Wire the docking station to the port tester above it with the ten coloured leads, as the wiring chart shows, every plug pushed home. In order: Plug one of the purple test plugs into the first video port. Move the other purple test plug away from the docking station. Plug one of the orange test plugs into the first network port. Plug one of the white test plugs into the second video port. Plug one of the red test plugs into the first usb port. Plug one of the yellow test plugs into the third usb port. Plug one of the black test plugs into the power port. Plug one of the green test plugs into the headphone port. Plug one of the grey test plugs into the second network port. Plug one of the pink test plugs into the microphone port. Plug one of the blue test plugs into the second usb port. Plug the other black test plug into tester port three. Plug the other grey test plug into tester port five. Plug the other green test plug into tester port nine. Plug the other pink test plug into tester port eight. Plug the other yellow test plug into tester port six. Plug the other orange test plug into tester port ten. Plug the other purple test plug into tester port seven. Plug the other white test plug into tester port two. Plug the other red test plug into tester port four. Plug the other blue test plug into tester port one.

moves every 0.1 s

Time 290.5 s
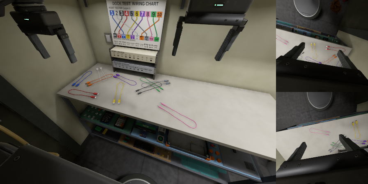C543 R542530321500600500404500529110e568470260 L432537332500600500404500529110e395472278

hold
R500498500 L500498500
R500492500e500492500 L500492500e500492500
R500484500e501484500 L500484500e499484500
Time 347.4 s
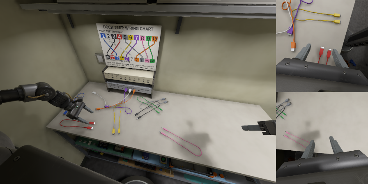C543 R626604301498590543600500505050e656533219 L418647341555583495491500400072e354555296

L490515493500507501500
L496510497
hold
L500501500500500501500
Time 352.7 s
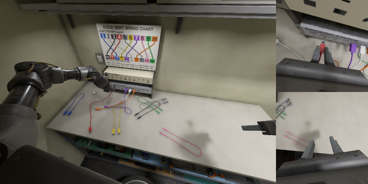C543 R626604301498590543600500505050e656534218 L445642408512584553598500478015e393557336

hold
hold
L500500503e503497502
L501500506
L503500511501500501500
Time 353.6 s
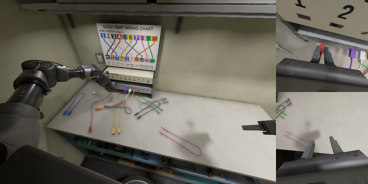C543 R626603302498590544600500505050e656533219 L447642414511584554598500479015e398556339

L502500511
hold
hold
L501500507502500500500
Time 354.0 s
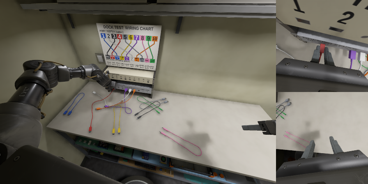C543 R626603302498590544600500505050e656533219 L447642415512584554598500479015e399557339

hold
hold
L500500505
L500500503501500500500
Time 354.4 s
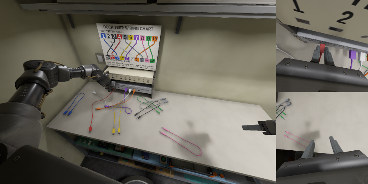C543 R626603302498590544600500505050e656533219 L447642415511583554598501478015e399557339

L499500500500500500500
L499500499
L499500498
L500500498499500500500
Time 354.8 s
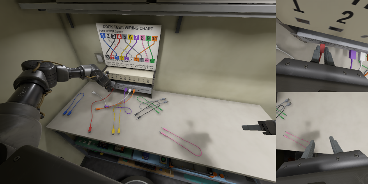C543 R626604301498590543600500505050e656533218 L447642414512583554598501478015e398556338

hold
hold
L500500500500500500510
L500500500500500500509
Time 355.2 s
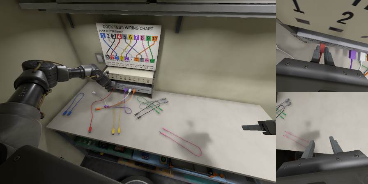C543 R626604301498590543600500505050e656533218 L447642414511584554598500478015e398556338

hold
hold
L499498498
L499495495
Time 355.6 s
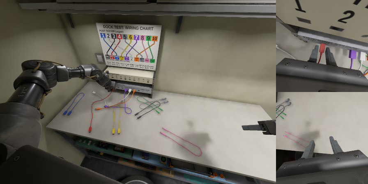C543 R626604301498590543600500505050e656533218 L447641413511584553598501479024e398556338

L498490489
L497485483
L494481476
L494478471500499500500
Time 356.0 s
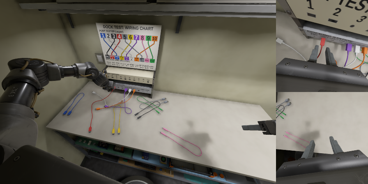C543 R626604301498590543600500505050e656533218 L445635406511584554598501479024e392553335

L494479467500495500500e483485490
L495482465500490500500e490486494
L498490466500481500500e506490504
L501497469500473500508e525492515
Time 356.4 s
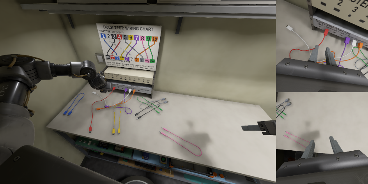C543 R626604302498590543600500505050e656533219 L444629392501583555600500498024e388548333

L504502472501467501500e545492524
L505505473501463501528e563486529
L506506474501461501500e575476527
L505505473501459502524e582470521
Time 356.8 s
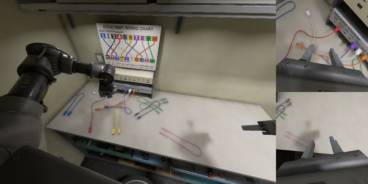C543 R626604301498590543600500505050e656533218 L445631380473583550588499548059e410542342

L504506471501459502500e583473513
L504505471501459502506e578477505
L505505471500459502500e569483500
L505506471500459502500e555494498
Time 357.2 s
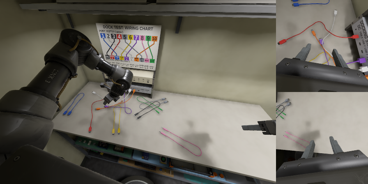C543 R626604302498590543600500505050e655533219 L447633368448581528547500588072e440533345

L506507470500458502500e541503498
L506508470500459502500e531507498
L507508470499459501500e519512500
L508508470499460501500e510513501
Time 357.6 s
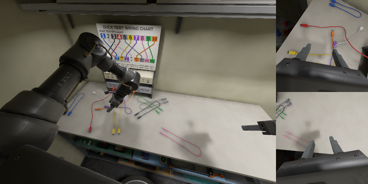C543 R626604301498590543600500505050e655534219 L449636356440580494490500600072e453535344

L508508470499460501500e504510501
L508507471499460501500
L508507471499460501500
L509508471499460501500e479511504
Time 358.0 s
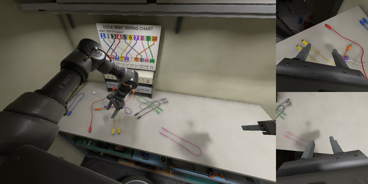C543 R626604301498590543600500505050e655533219 L453639344452579461437500578072e451540346

L508507472499460501500e472509503
L509506472498461501500
L509507472498461500500
L508509474499463500500
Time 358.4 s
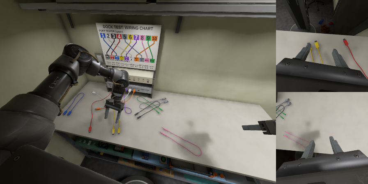C543 R626603301498590544600500505050e655533218 L457642332479577440405500532072e435545347

L507512479499469499500
L506515484499475499500
L504515490499484500500
L502514495500492500500
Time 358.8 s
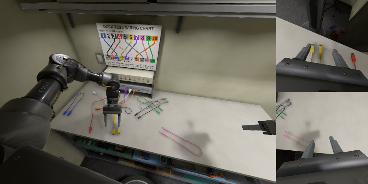C543 R626603301498590543600500505050e656533218 L459648326498576435400500502072e419554345

L501509498
L501505499
hold
hold
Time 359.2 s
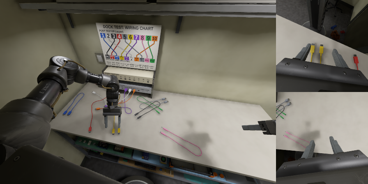C543 R626603301498590543600500505050e656533218 L459650326500577436400500501072e418556345

hold
hold
L499502500500499500460
L499504499500497500460
L499508499500496500460
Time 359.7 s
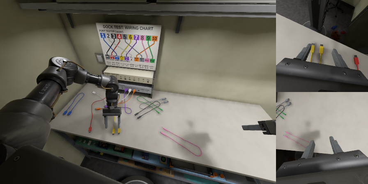C543 R626603301498590543600500505050e656533218 L459651326501576436400500498062e416557345

L498511499500495500460
L498513499500494500470
L499514499500495500500
L499513499501497500500e494516497
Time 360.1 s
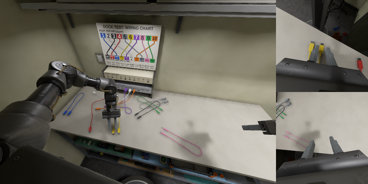C543 R626603301498590543600500505050e656533218 L458656325506576436400500491025e414561344

L500512499501498500500e496515497
L500509500e499510498
L500506501
L500503500
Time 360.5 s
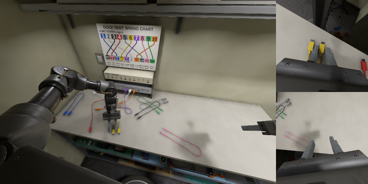C543 R626604301498590543600500505050e656534218 L458661325506577436401500490025e413566343

hold
hold
L499500500500500500475
hold
hold
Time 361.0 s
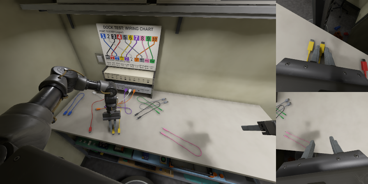C543 R626604301498590543600500505050e656534219 L458661325506577436401500490015e413567343

hold
hold
hold
L500495499
L500490499
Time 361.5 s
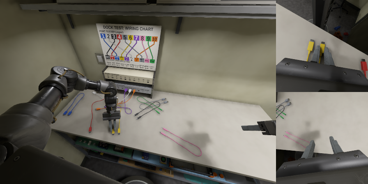C543 R626604301498590543600500505050e656534218 L458660325506577436401500490015e413566343

L500481500
L500474500
L500470502502504500500
L500470504505508500500
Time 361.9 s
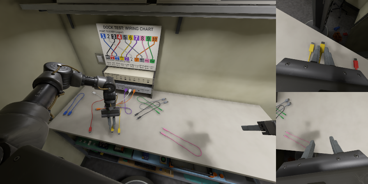C543 R626604301498590543600500505050e656534218 L458650325505578437400500492015e410560343

L500476509510515500500
L499485513514521499500e514473504
L498492517518527497500
L498496520521532495500
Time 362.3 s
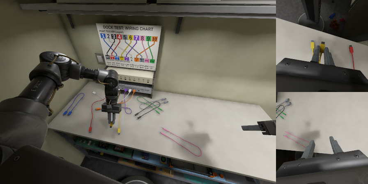C543 R626604301498590543600500505050e656534218 L458643331492588454402501520015e414549344

L498497523520535493500
L498496524517536492500
L498495526513537491500
L498494527510538491500e492485496
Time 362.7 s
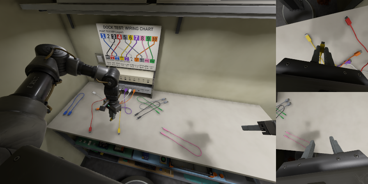C543 R626604302498590543600500505050e656534219 L457641341487598484426501567015e414543344

L498493527507538492500
L499491528506540492500
L499491529503541494500
L499492528501540496500e497491498
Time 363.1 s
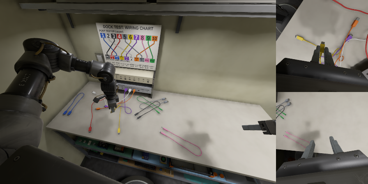C543 R626603302498590544600500505050e656533219 L457637352493600497474501597015e410538342

L500493527501540498500e501488499
L501493525501541499500
L500494522501541502500
L500493521502541504500
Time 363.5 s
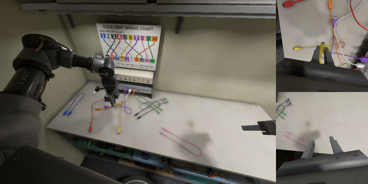C543 R626604301498590543600500505050e656533218 L457635363494600502532500595015e413534342

L501495521504540506500e512499503
L502497522506540507500
L502500523508539508500e508504503
L503500524511539508500e504505502
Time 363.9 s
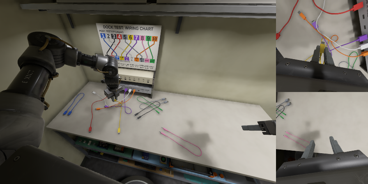C543 R626604301498590543600500505050e656533218 L457634372489598515579500562015e417534343

L503501526515537508500e498508501
L504502528518536507500e488513499
L505503529521535505500
L506505530522533502500e470520494
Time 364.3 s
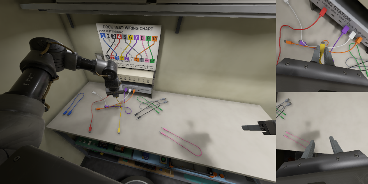C543 R626604301498590543600500505050e655533218 L459634384494590543599501513015e413539343

L505507531519527500500e464526490
L504508531516522498500e466528491
L504510530511514498500
L505510527507508498500
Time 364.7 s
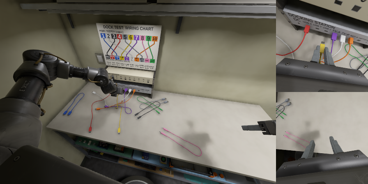C543 R626604301498590543600500505050e656533218 L462638396511579561598501482015e403548340

L506509522
L505507516
L502504509
L500502503
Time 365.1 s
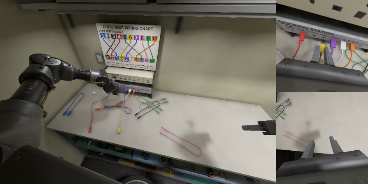C543 R626604301498590543600500505050e655533218 L463641404513577563598500479015e404552341

hold
L500500500
hold
hold
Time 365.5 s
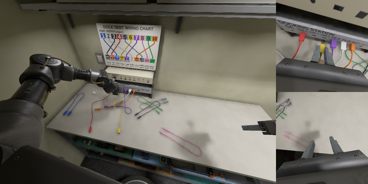C543 R626604301498590543600500505050e656533218 L463641404514577563598500479015e405552341

L501500503
L501500506
L503500510
L504499513501500500500
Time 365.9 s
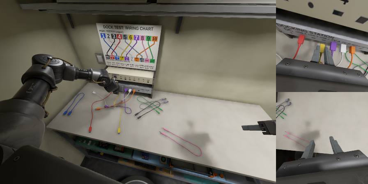C543 R626604301498590543600500505050e656533219 L464641407514577563598500479015e406552342

L504499514
L502500512502500500500
L502500511
L502500511502500499500
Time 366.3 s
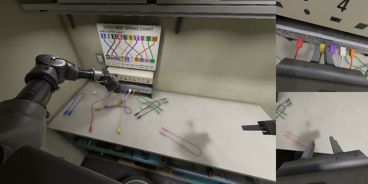C543 R626604302498590544600500505050e656533220 L465641410514577563598501478015e408553343

L501500511
L501500508
hold
hold
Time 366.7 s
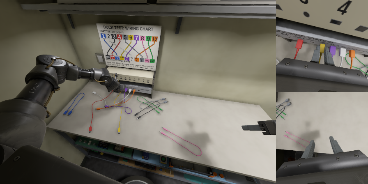C543 R626604302498590544600500505050e656533219 L465641411514576563598500478015e409553343

hold
L501500505
L500500503501499500500
L500500501500499500500
L500500499
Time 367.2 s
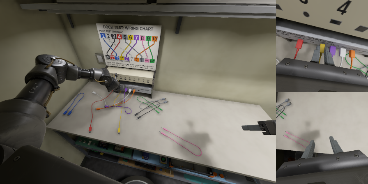C543 R626604302498590543600500505050e656533219 L465641410513577563598501479015e408553342

hold
hold
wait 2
L501500500500500500510
L501500500500500500509
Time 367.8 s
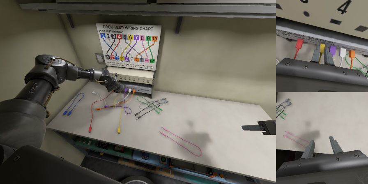C543 R626604301498590543600500505050e656533218 L465641410513576563598501479015e408553342

hold
L500499500
L499497498
L499495495
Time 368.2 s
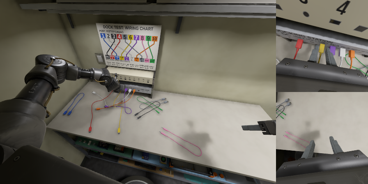C543 R626604301498590543600500505050e656533218 L465641410513576563598500479024e408553342

L498491490
L496486485
L494481477e486483494
L494478472
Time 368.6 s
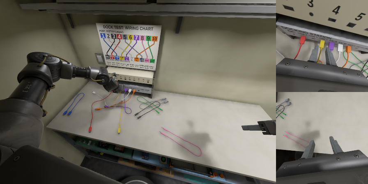C543 R626604301498590543600500505050e656533218 L464636403513576563598500479024e404549340

L494477470
L494480472
L495485479
L497491486
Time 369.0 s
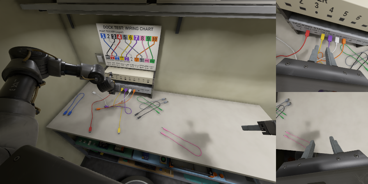C543 R626604302498590543600500505050e656534219 L461628392514576564598500479024e398543338

hold
L500499498
hold
hold
B500500499
